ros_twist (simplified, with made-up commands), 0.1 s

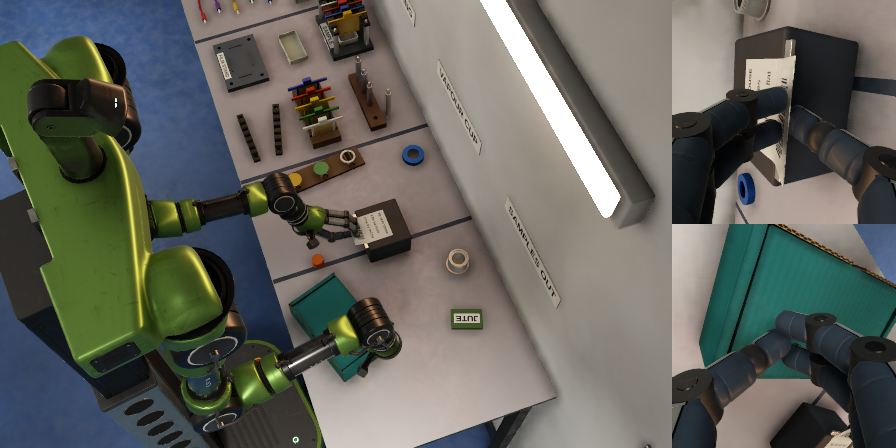R 365 -191 985, -20 41 -89, -56 69 44, 0, tips 0 -4 144, 12 4 146, -12 5 146. L 491 87 946, 77 -43 -47, -49 8 -87, 0, tips 0 8 144, 12 -6 146, -12 -7 146. Base. Camera 113 -737 2707, 18 43 -88, 89 -46 -5

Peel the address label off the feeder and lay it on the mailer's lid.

right_twist: {linear: {x: 0.000, y: 0.000, z: 0.000}, angular: {x: 0.00, y: 0.00, z: 0.00}}
right_gripper: {position: 0.000}
right_thumb: {thumb_x: 0.000, thumb_y: 0.000, thumb_z: 0.000}
right_index: {index_x: 0.000, index_y: 0.000, index_z: 0.000}
right_middle: {middle_x: 0.000, middle_y: 0.000, middle_z: 0.000}
left_twist: {linear: {x: 0.021, y: -0.008, z: 0.094}, angular: {x: 0.00, y: 0.00, z: 0.00}}
left_gripper: {position: 0.000}
left_thumb: {thumb_x: 0.000, thumb_y: 0.000, thumb_z: 0.000}
left_index: {index_x: 0.000, index_y: 0.012, index_z: -0.002}
left_middle: {middle_x: 0.000, middle_y: 0.000, middle_z: 0.000}
cmd_vel: {linear: {x: 0.000, y: 0.000}, angular: {z: 0.00}}
